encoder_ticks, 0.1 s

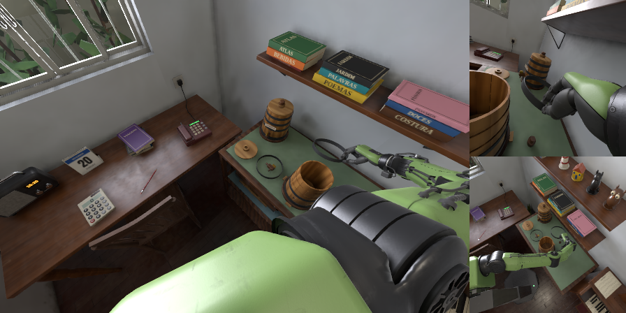R joints -38 69 45 49 83, 265 -656 1021, 28 20 -94, 95 -15 26, 0, tips 16 43 124, 25 55 126, 6 55 125, -10 43 56. Torso joints 920. Base. Camera 114 -30 1661, 50 -22 -84, -41 -91 0
1614,2831,2558,2611,2988,0,16,43,124,25,55,126,6,55,125,-10,43,56,920,0,0,2048

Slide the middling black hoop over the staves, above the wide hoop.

1623,2824,2550,2642,2971,0,22,78,104,18,32,114,4,30,108,-10,43,56,920,0,0,2048
